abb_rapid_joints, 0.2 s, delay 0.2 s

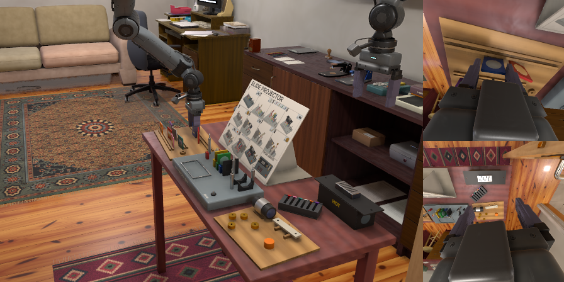R joints 69 73 -89 93 -71 -7 109, 417 -487 386, 0 0 -100, 0 -100 0, 94. L joints 2 25 -24 61 -35 -46 40, 334 319 56, 1 0 -100, -22 -98 0, 56. Torso joints 728. Base. Camera -540 -1175 718, 50 77 -39, 84 -54 1
T_ROB_R: MoveAbsJ [69.2,73.3,-89.0,93.0,-71.3,-6.8,108.6], vmax, fine, tool0;
T_ROB_R: g_MoveTo 94.0;
T_ROB_L: MoveAbsJ [1.7,25.1,-23.6,61.3,-35.1,-46.3,39.7], vmax, fine, tool0;
T_ROB_L: g_MoveTo 56.2;
Set_torso [728.2];
Set_base [0.0,0.0,0.0];

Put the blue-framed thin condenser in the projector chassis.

T_ROB_L: g_MoveTo 45.3;
Set_base [0.0,-0.1,0.0];
